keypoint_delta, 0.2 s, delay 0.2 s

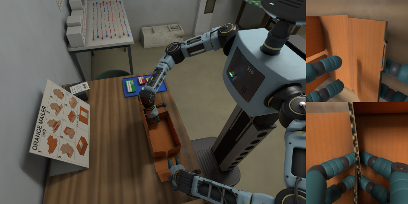R 14 881 606, 21 98 5, 23 0 -97, 0, tips 18 -4 128, 19 9 128, -19 5 125, -19 -8 125. L 103 856 287, -9 89 45, 19 46 -87, 34, tips 19 25 110, 19 -25 109, -19 -25 110, -19 26 110. Base. Camera 897, 0 76 65, 100 0 0

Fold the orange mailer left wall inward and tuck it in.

R500507501503499501503499501t500517489i500484492m500491496r500511495 L486438564495493513498499498t500496499i500506498m500505498r500495499 B500500500
